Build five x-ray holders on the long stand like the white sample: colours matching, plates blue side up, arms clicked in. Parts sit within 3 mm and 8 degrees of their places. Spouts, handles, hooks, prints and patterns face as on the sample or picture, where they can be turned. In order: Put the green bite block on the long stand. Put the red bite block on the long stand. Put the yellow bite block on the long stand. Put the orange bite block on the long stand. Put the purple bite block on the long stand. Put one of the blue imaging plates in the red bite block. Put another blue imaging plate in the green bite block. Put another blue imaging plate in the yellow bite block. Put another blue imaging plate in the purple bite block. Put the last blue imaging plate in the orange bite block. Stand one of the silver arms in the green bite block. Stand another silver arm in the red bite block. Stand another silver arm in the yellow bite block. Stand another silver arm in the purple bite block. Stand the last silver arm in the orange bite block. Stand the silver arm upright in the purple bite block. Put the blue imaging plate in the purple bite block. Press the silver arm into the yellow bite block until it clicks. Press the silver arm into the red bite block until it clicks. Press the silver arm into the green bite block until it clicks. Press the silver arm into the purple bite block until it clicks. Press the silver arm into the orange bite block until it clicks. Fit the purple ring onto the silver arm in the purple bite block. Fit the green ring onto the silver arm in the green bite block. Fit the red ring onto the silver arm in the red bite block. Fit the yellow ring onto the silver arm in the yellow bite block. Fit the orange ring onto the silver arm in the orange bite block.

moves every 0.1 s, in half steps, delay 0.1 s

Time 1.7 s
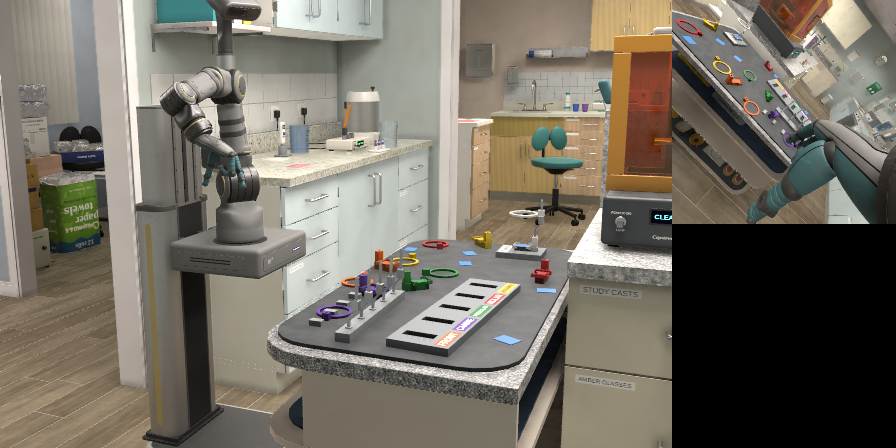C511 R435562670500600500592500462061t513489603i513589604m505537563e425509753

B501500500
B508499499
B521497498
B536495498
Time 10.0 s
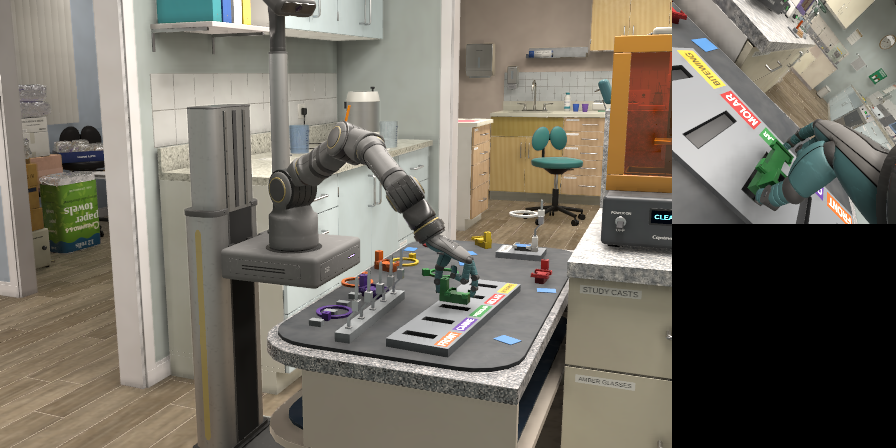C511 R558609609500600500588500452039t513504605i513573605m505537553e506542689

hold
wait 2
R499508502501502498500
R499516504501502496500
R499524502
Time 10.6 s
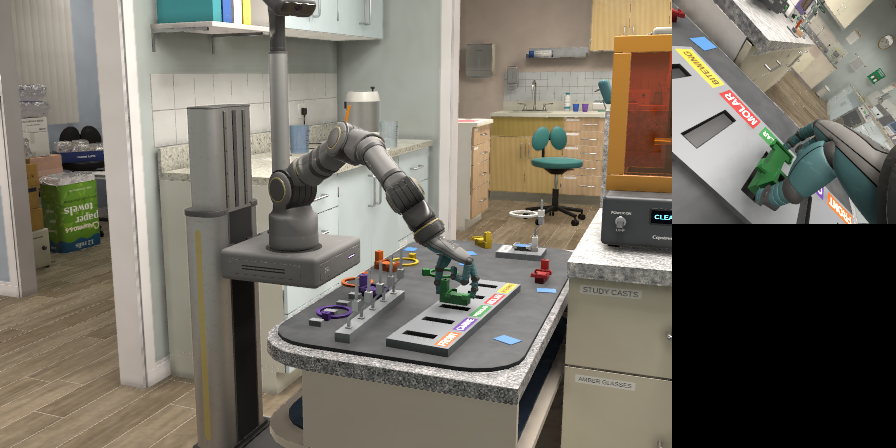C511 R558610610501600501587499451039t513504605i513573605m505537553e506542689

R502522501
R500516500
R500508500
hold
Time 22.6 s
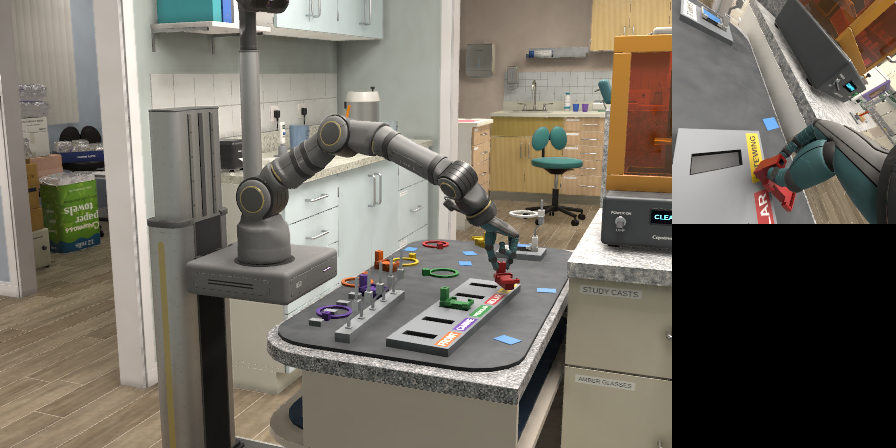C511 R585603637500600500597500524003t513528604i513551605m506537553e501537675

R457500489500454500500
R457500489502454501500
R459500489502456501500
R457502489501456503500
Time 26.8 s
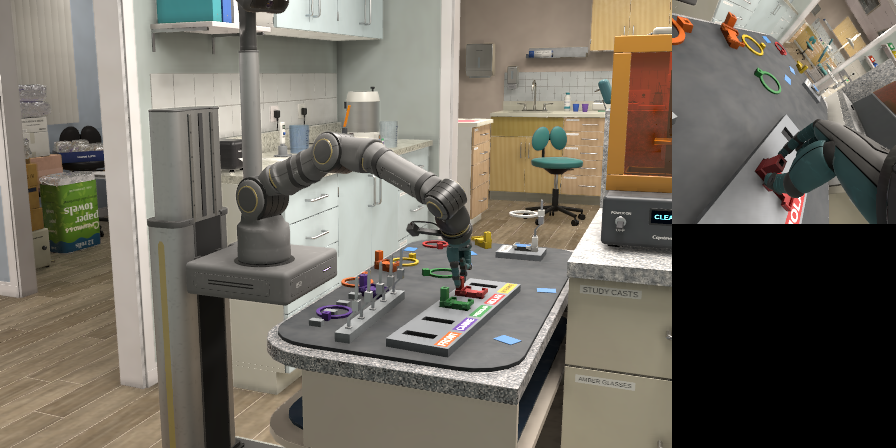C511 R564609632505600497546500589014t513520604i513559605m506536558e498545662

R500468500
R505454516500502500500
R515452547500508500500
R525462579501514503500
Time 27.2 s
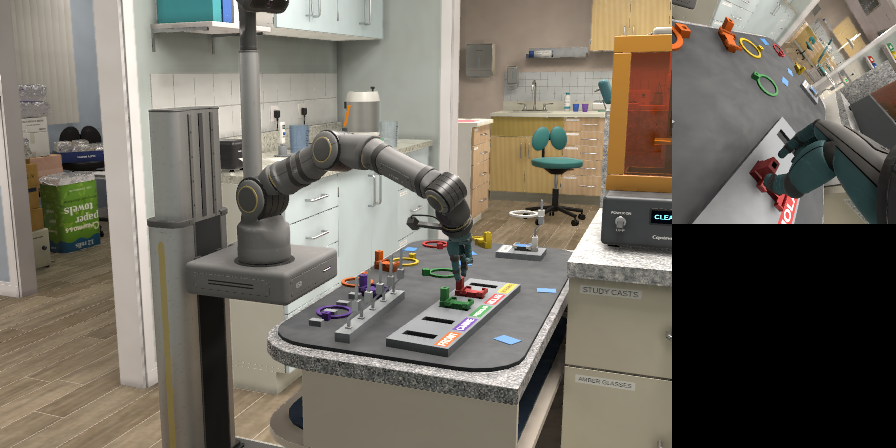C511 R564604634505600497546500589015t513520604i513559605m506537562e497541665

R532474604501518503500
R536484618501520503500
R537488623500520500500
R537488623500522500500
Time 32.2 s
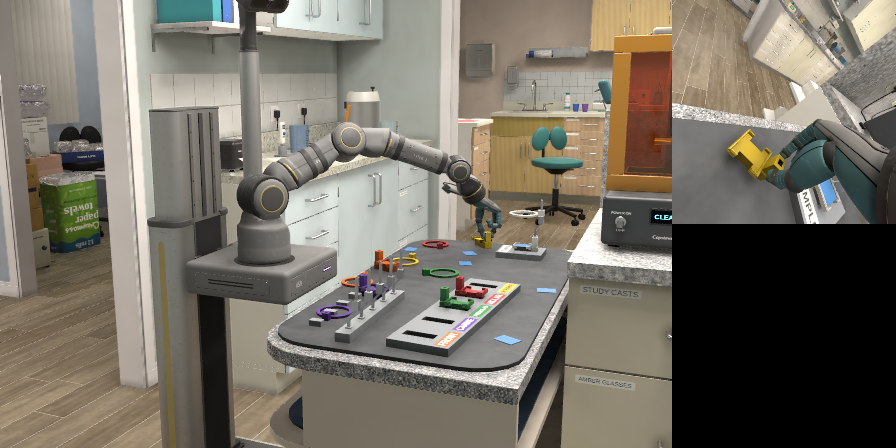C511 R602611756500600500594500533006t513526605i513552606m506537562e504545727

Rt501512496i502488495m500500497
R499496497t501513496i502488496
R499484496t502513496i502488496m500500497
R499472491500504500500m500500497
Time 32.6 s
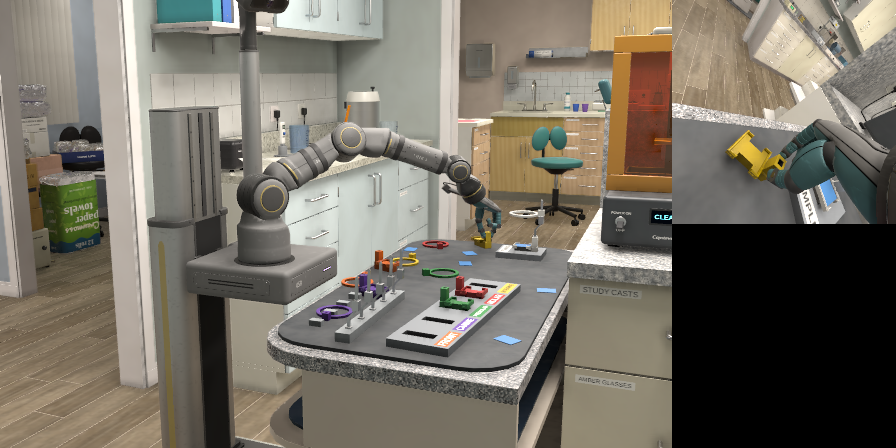C511 R601611756500600500594500533004t513527604i513550605m506537559e504544727

R493466475500516500500
R488468458500528500500m500500497
R485468443500538500500
R483468434500544500500
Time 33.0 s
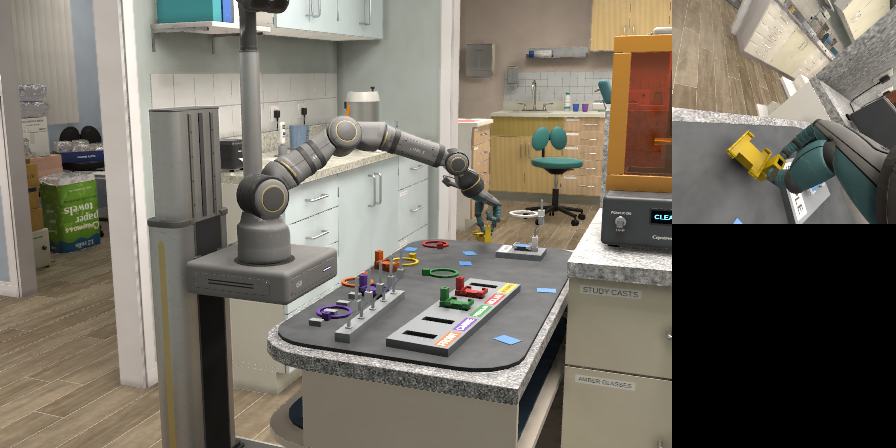C511 R600605750500600500598500520004t513527604i513550605m506537556e500539728

R482470429500546500500m500500498
R481474427500546500500
R481484427500546500500
R481492427500548500500m500501498
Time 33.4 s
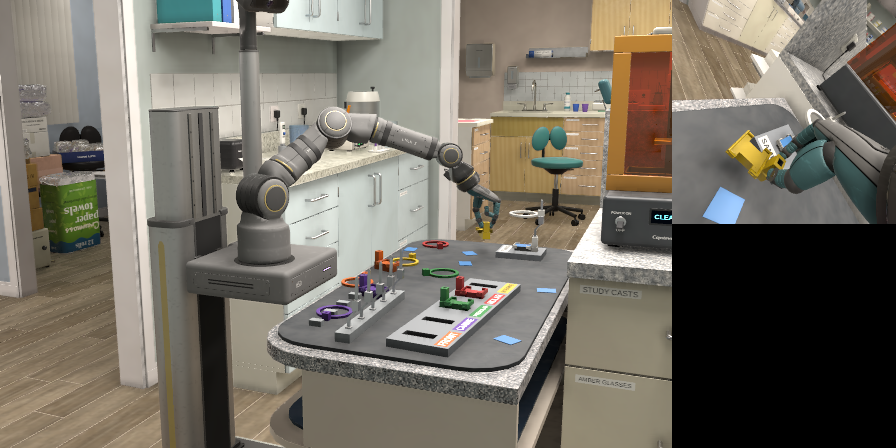C511 R597601737500600501600500491004t513527604i513550605m506537554e494535731

R481498427498548499500e481506528
R481498427498548499500e485510527
R480498429500546500500e490512524
R480498429500546500500e496512520
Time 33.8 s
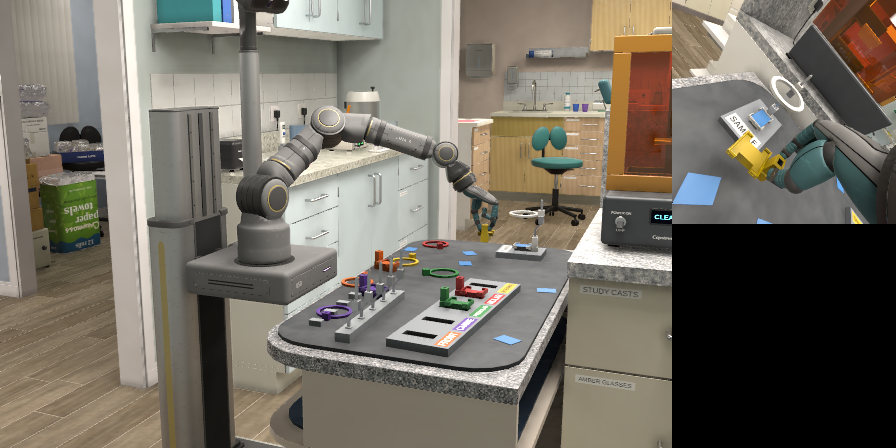C511 R593600724500600501592500462005t513527604i513550605m506538552e491536735

R481500427500546500500
R482500429498548499500
R481500427499548502500
R480500429499548502500
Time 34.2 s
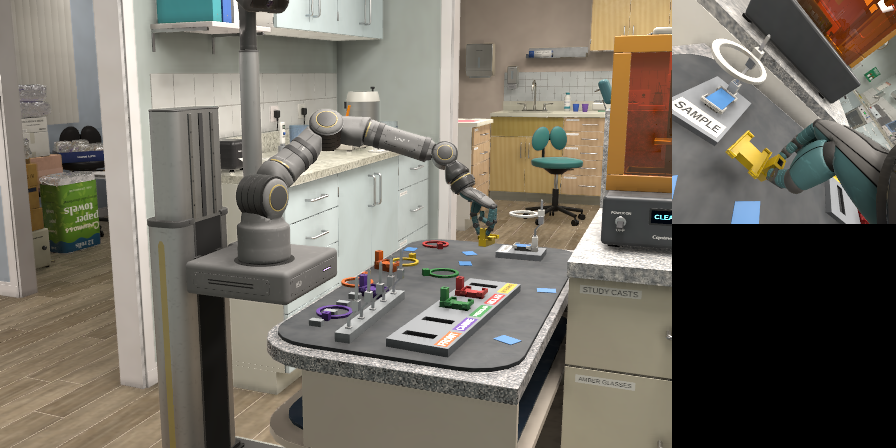C511 R590601711500600500577500436005t513527604i513550605m506538552e492538738

R481500427500546500500
R483500428500546500500
R483500428500546500500
R482500429500548500500
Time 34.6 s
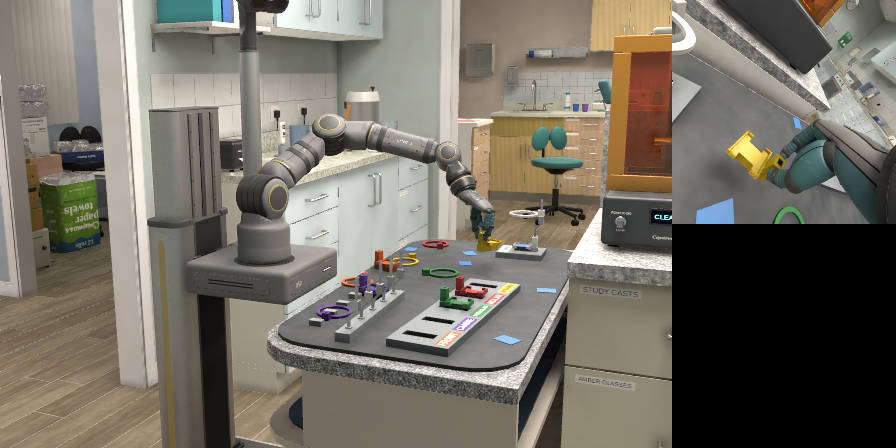C511 R587601698500600501555500417005t513527604i513550605m506538552e495541737

R480502429498548499500
R480500429498546499500
R481502427499546502500
R481502427500546500500
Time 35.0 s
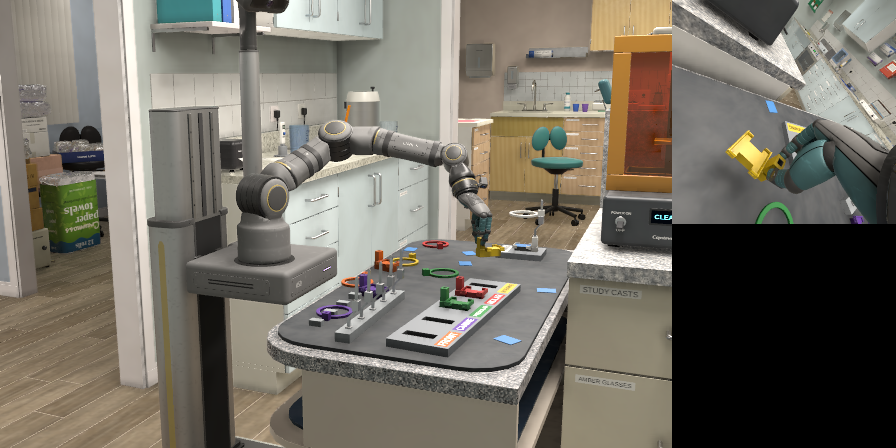C511 R583601686500600500528500404005t513527604i513550605m506538552e499545735

R481504427500548500500
R480506429500546500500
R481506427500546500500
R481506427500546500500
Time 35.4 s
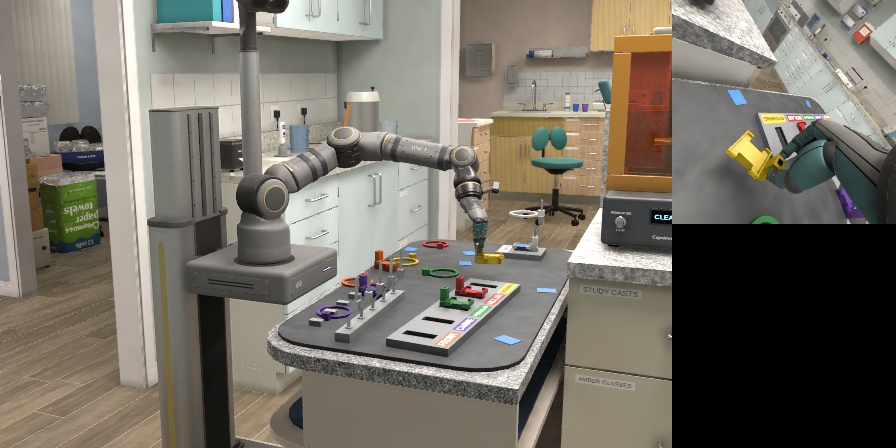C511 R580602673500600500499500400005t513527604i513550605m506538552e505549729

R481504427500548500500
R480506429500548500500
R480506429500546500500e532530445
R481508433500542500500
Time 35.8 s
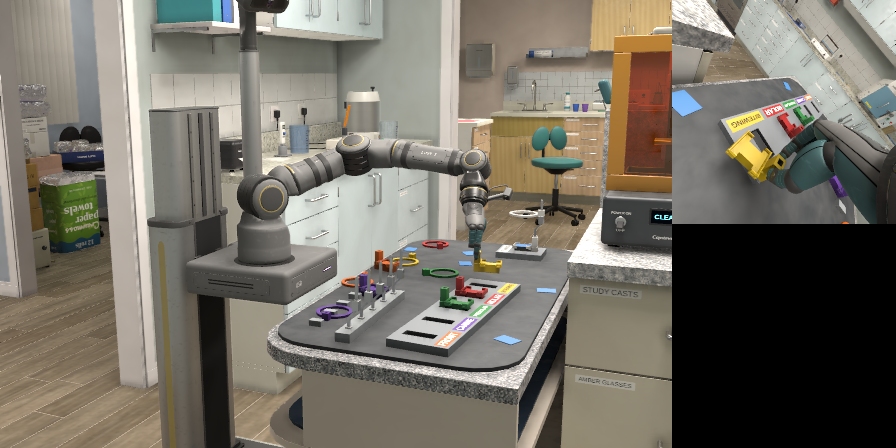C511 R577603660500600500469500405005t513527604i513550605m506538552e511554720

R486508445500534500500
R489506461500526500500
R493504477
hold
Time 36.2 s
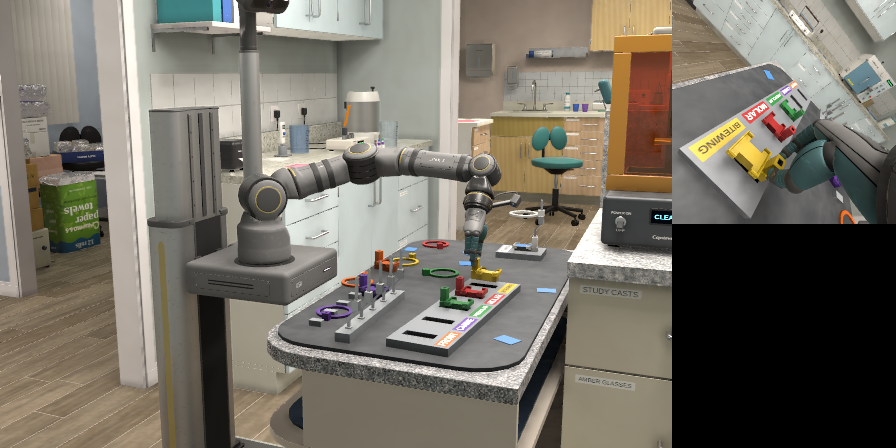C511 R574605652500600500453500412005t513527604i513550605m506538552e514557713

hold
hold
R497504501499502496500
R497508503499502491500
R495514503499502491500
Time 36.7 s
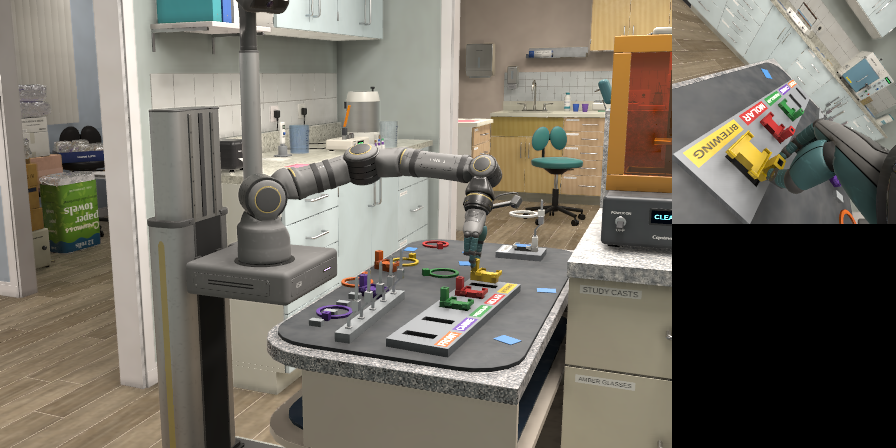C511 R574605652501600499452500412005t513527604i513550605m506538552e514557714

R497516501
R498520499
R498520499
R498514499
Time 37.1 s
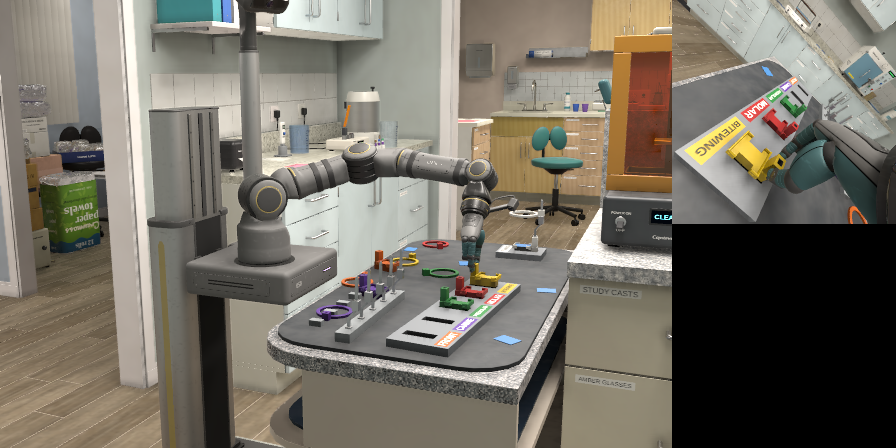C511 R574608652505600499451501413005t513527604i513550605m506538552e514557716

R501508498
hold
hold
hold
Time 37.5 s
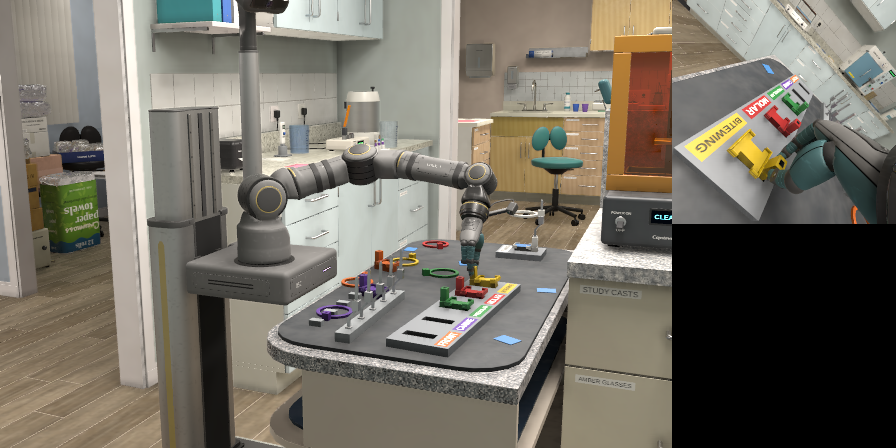C511 R574610653505600499451501413005t512527604i513550605m506538552e514558716

Rt501507498i501494498
Rt501500500i500499500
Rt500499500i500501500
Rt500498500i500501500
Rt500498500i500502500
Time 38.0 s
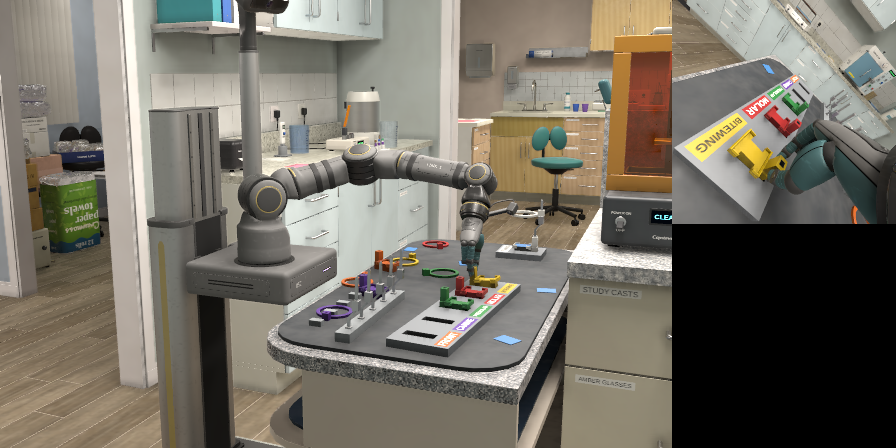C511 R574610652505600499451501413007t512525604i513552605m506538552e514558716

Rt501497500i500503500
Rt501495500i500506500m500499504
Rm500500504
Ri500504500m499500505
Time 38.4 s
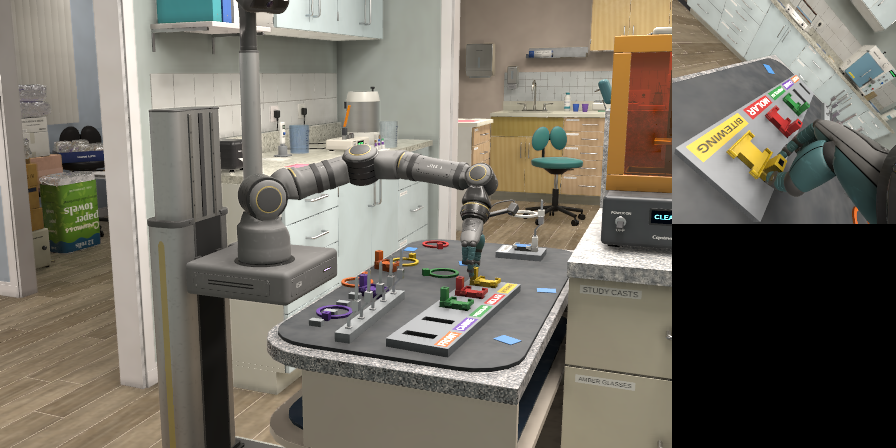C511 R574610652505600499451501413012t512522604i513556605m506537554e514558716

Rm499500505
R498488499m500500505
R496470501m500500502
R483458515500502500500m500500502
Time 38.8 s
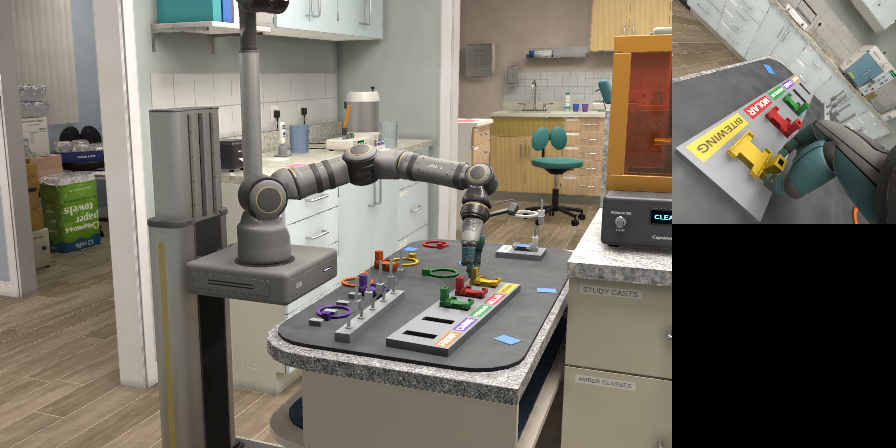C511 R574609652504600499451501413016t512520604i513559605m505537560e514557716

R460458540500508500500
R436464564500512500500
R420472580501514503500m500500501e447468588
R414478586501516504500
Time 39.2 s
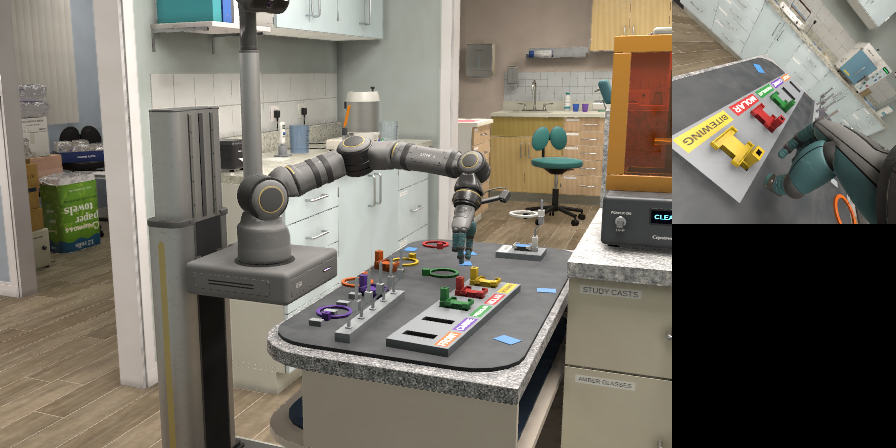C511 R566602660505600499448501415016t512520604i513559605m505537561e507550727

R411486589501518504500
R410492591501518503500m500499501
R408498591501516503500
R408504591503516505500
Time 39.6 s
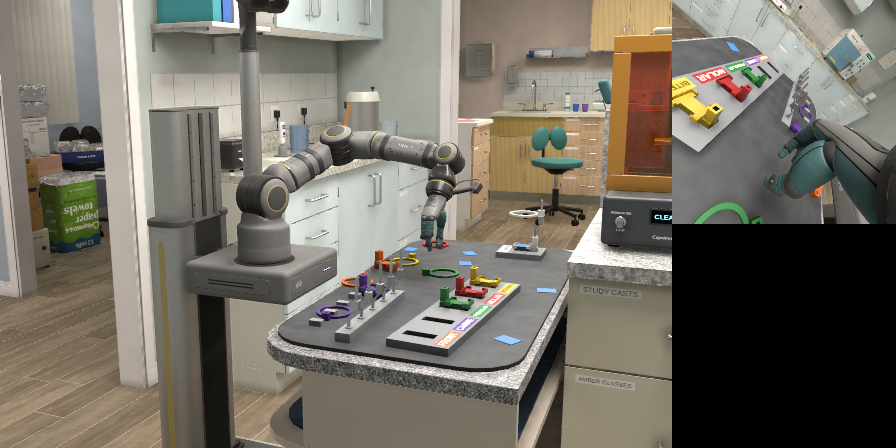C511 R550600677504600499439501421015t512520604i513559605m505537562e494546742

R409510589503516505500e419494558
R412514587503518505500
R417518585501516504500
R427518573501514504500
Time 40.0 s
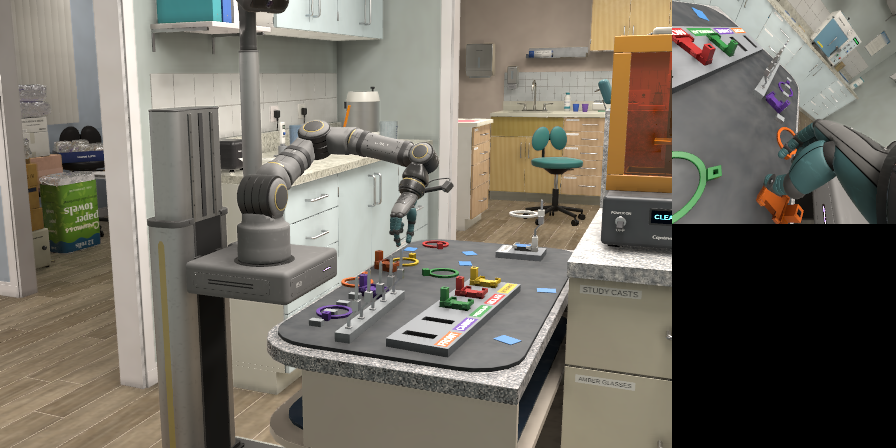C511 R534601693502600500432501427015t512520604i513559605m505536562e479545751

R442516557501510503500
R464510535501508503500
R483504515
hold
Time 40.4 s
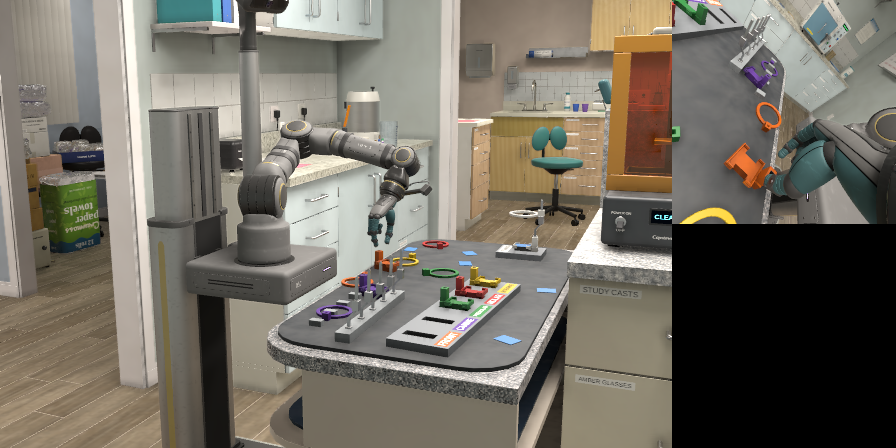C511 R524604703500600500427500431015t512520604i513559605m505536562e471545755

hold
R501500498
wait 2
R501518498501500498500
R501534498
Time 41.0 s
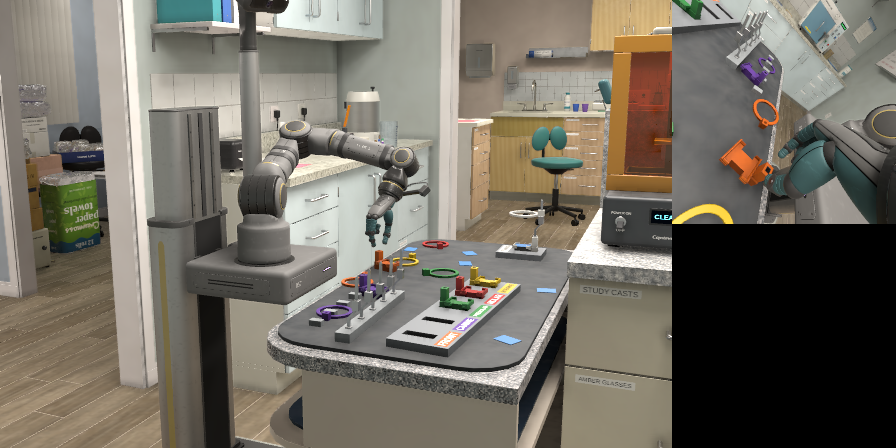C511 R524605703500600500427500432015t512520604i513559605m505536562e471545755

R501540498
R501532496
R501520496
hold
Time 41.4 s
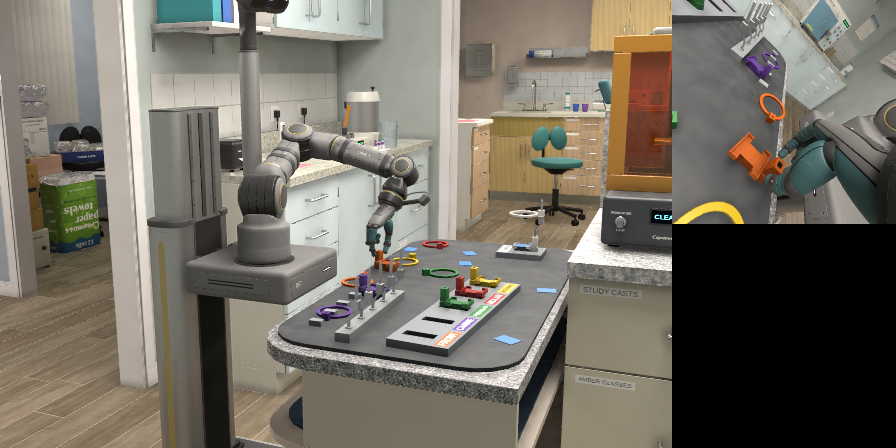C511 R524611703500600500427500432015t512520604i513559605m505536562e472547755

R499502497
hold
hold
Rt500502500i500497500
Rt500504500i500495500
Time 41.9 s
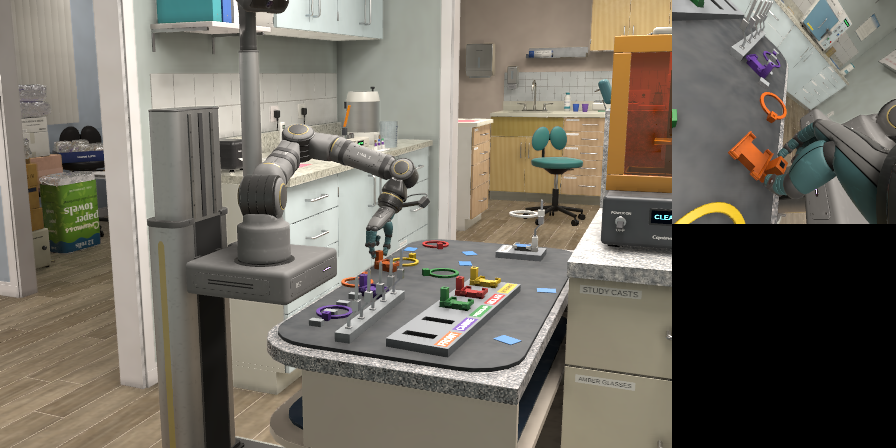C511 R524612703500600500427500432015t512520604i513559605m505536562e472547755

hold
Rt500504500i500495500
Rt500503500i500495500
Rt500503500i500495500
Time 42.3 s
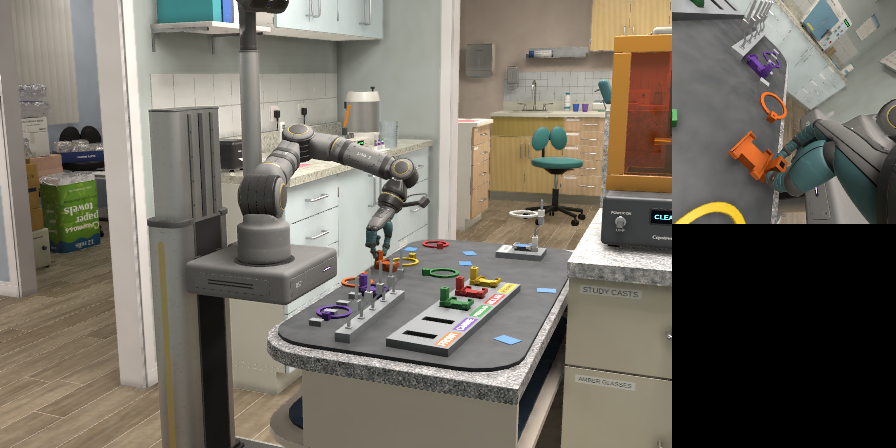C511 R524612703500600500427500432008t513524604i513554605m505536562e472547755

Rt500503500i500495500
Rt500499500i500498499
Rt500505499i501494498m500500499
Rt501510497i502489496m500500497
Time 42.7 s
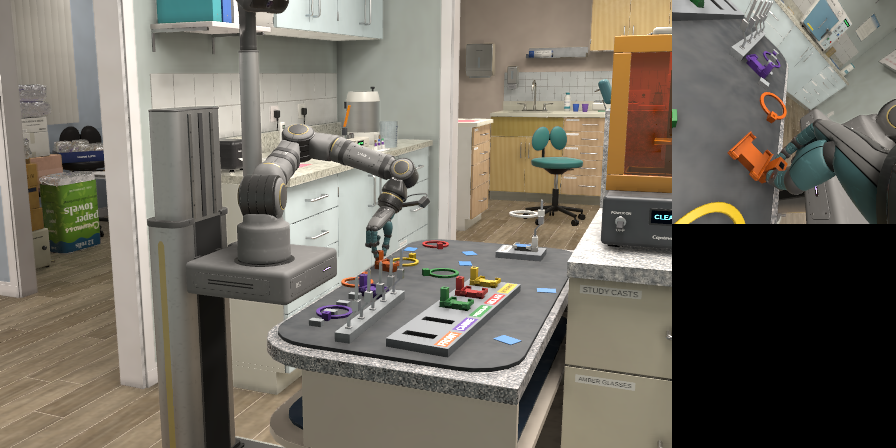C511 R524612703500600500427500432006t513524604i513550605m505536562e472547755

R501498498t501514496i502488496
R502486494m500500497
R502470488t501514496i502488496m500500497
R502460461502498501500
